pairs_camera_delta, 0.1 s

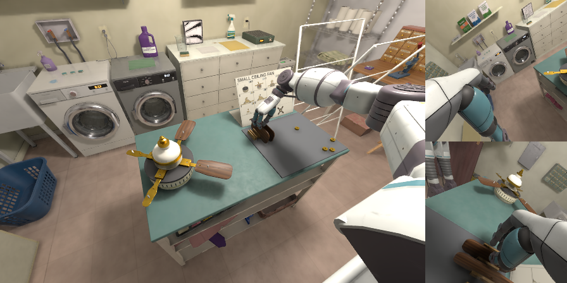R 274 -97 900, 0 69 72, -91 29 -29, 13, tips 21 41 153, 34 75 155, 9 75 155. L -592 46 132, 0 69 72, 42 65 -63, 119, tips 21 14 152, 30 -130 154, 6 -130 154. Base. Head -25 46. Camera 685, 0 -69 -72

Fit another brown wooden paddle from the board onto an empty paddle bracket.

R: position x=+0 y=+3 z=+4 thumb thumb_x=+0 thumb_y=-1 thumb_z=+0 index index_x=+0 index_y=+0 index_z=+0 middle middle_x=+0 middle_y=+0 middle_z=+0 | L: position x=+0 y=+0 z=+0 | base forward=+0 left=+0 turn_left=+0.0 | head pan=+0.1 tilt=+0.0
